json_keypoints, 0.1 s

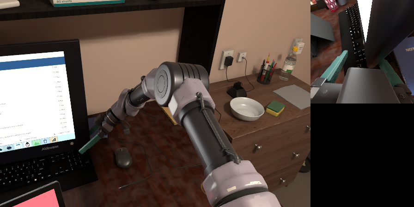R 818 -553 110, 58 47 -67, 45 -87 -21, 80. Camera 368 119 863, 21 -79 -57, -95 -31 7
{"arm": {"points": [747.6, -608.6, 190.2, 795.0, -509.3, 121.0, 840.1, -596.0, 99.8]}}

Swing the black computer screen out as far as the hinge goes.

{"arm": {"points": [738.0, -594.6, 201.9, 784.2, -492.0, 136.7, 826.6, -577.9, 108.2]}}
